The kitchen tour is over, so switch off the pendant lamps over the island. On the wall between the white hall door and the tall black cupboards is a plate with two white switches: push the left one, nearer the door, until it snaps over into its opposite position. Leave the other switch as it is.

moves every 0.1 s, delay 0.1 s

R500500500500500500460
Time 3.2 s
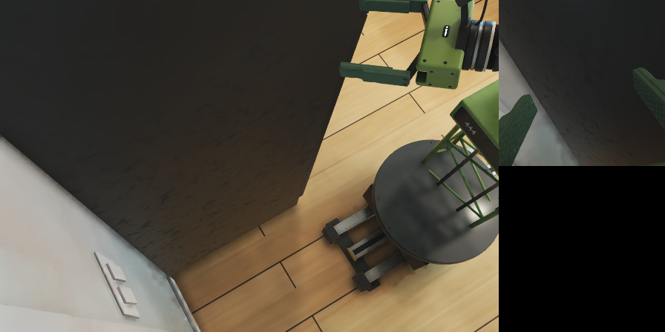C570 R532645350409528531531498595104e671556373

R496504496500499499460
R489511490500497498460
R480520482501495496460
R474527476501494494460
R470531472501493494460
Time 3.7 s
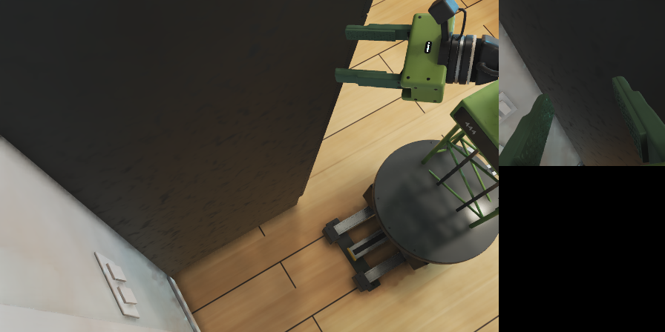C570 R524653343409533525525495597047e659556367

R470532471500493494460
R470532472500493493468
R470531472500493493500
R470531472500493494500
R470531471499493494500
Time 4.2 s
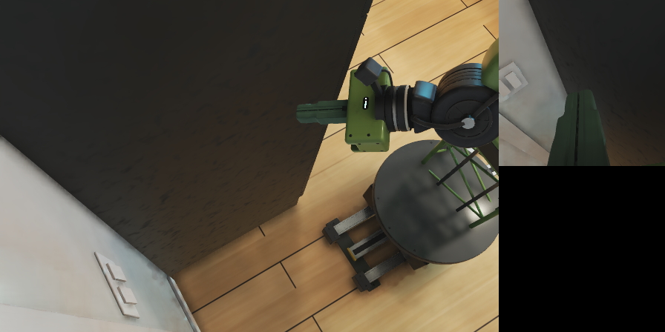C570 R507671327411544514511492599000e635559354

R470531472499493494500
R470531472499493495500
R471531472499493495500
R471531472499493494500
R470530473499493494500
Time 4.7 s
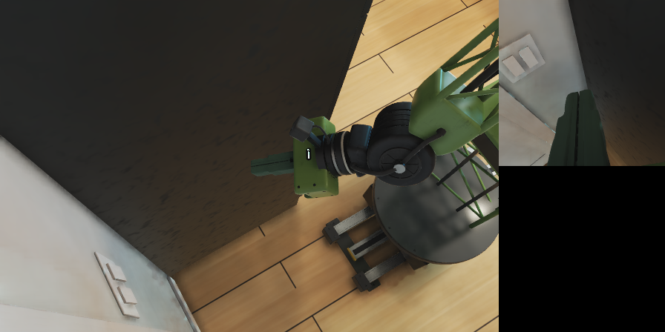C570 R491688311416554502498493600000e611567343

R470530473499494495500
R470530472499494496500
R470530472499494495500
R470530473499494495500
R470530472499494496500
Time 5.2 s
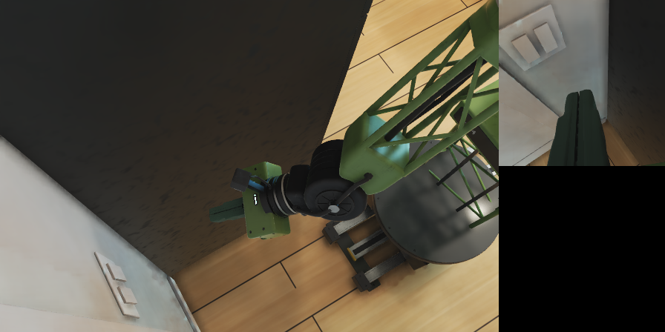C570 R474706295422562492486495599000e590577333

R470529472499494496500
R469529473499494496500
R469529473499494496500
R469529472499495497500
R471526474499495497500
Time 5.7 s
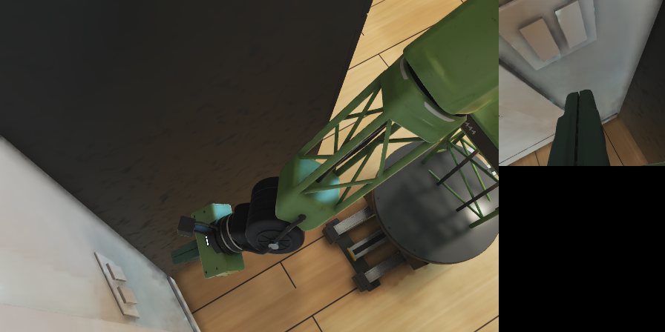C570 R457722280428567483476498597000e570592324

R473523477499495498500
R477518482499496499500
R482513486499497499500
R489506492
R496502497
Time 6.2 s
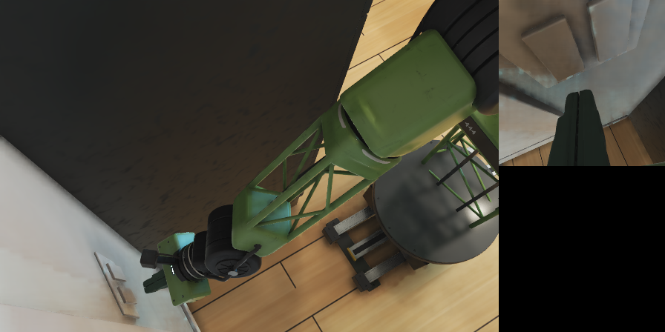C570 R445732271431569478470500595000e559602319

R500500499500500500500
hold
hold
R499500500
R495501497
R492501493
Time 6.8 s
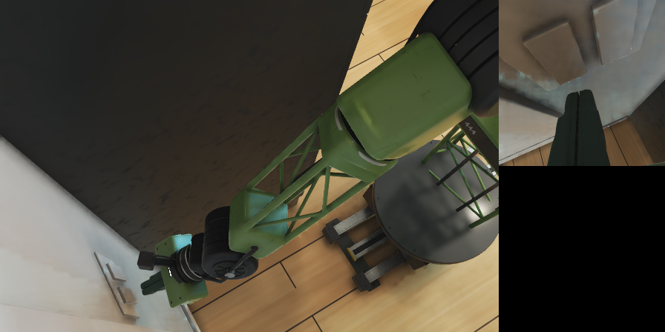C570 R445732271431569478470500595000e558603318

R492501493
R493499496
R494499497
R495500497
hold
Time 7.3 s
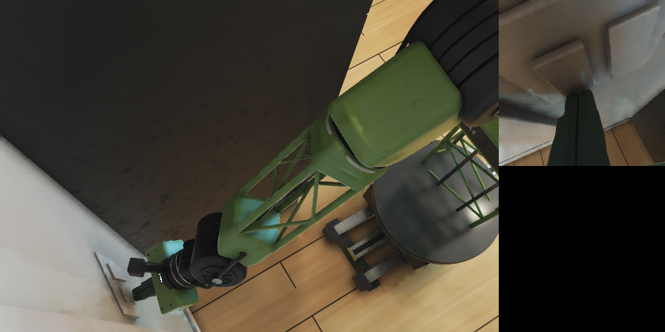C570 R441732268432570478470500595000e557605317

hold
R505499503500500499500
R513497508501500499540
R524491514501500499540
R533486518501500498540
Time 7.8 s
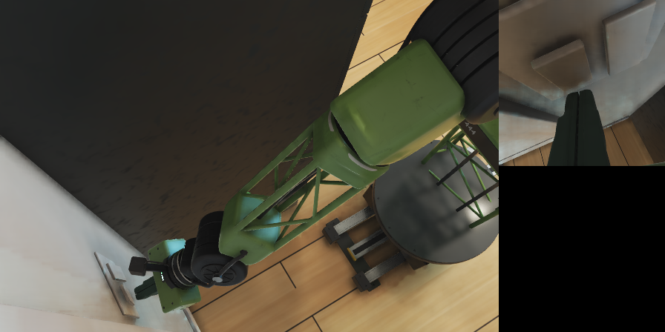C570 R445731270432570479470500595004e560601319

R538480521501500498540
R538477522501501498540
R535476520500501499540
R531478518500500499540
R523483513500500499538
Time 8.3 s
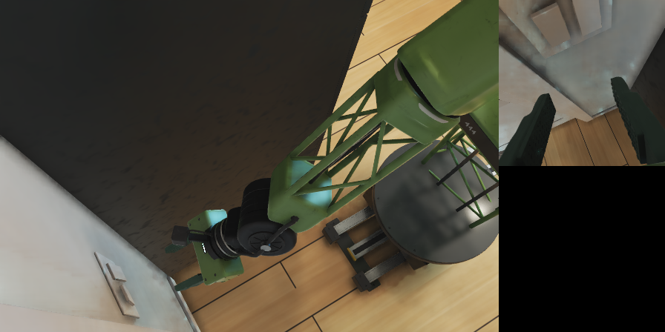C570 R465719281434572480470500595073e577586328

R515488509
R507495504
hold
hold
hold
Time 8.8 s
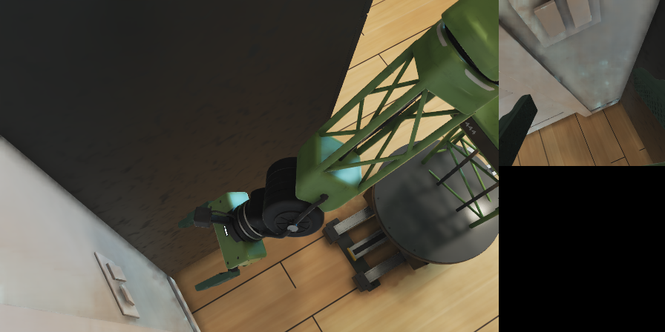C570 R470714284434572480470500595104e582582330

hold
hold
hold
hold
hold
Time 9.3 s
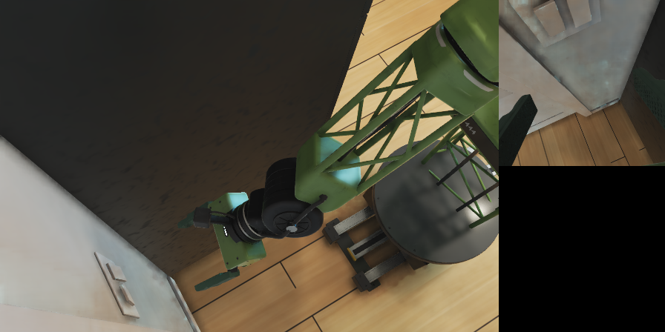C570 R470715284434572480470500595104e582582330

hold
hold
hold
hold
hold
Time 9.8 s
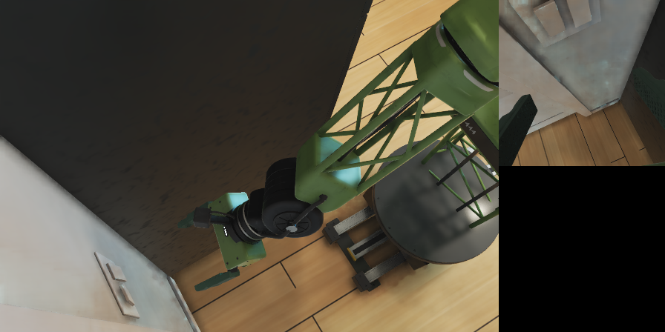C570 R470715284434572480470500595104e582582330

done
